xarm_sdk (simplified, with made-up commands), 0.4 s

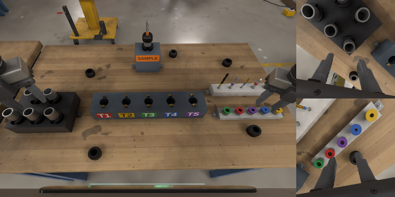R 350 -390 110, 0 0 -100, -49 -87 0, 37. L 315 321 179, 0 0 -100, 51 -86 0, 48. Base. Head 0 57. Camera 110 0 517, 54 0 -84, 0 -100 0
right.set_servo_cartesian([350.4, -389.5, 110.4, 179.9, 0.1, -29.4])
right.set_gripper_position(288)
left.set_servo_cartesian([315.5, 320.5, 179.4, -180.0, 0.1, 30.4])
left.set_gripper_position(370)
base.move(0.0, 0.0, 0.0)
head.move(-0.1, 57.2)

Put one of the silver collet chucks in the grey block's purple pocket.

right.set_servo_cartesian([367.2, -392.3, 83.6, 179.9, 0.0, -29.9])
left.set_servo_cartesian([325.5, 316.7, 150.9, -180.0, 0.1, 30.4])
base.move(-0.2, 0.1, 0.0)
head.move(0.0, 57.1)
